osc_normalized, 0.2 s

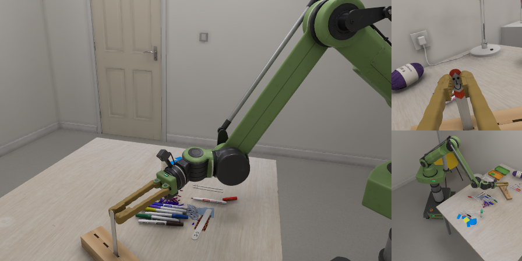R 288 938 873, -26 95 -15, 96 26 0, 11. Camera -260 1085 1278, 79 -50 -34, -52 -85 3

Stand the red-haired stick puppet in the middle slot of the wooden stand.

[0.000, 0.000, 0.000, 0.000, 0.000, 0.000, 0.30]
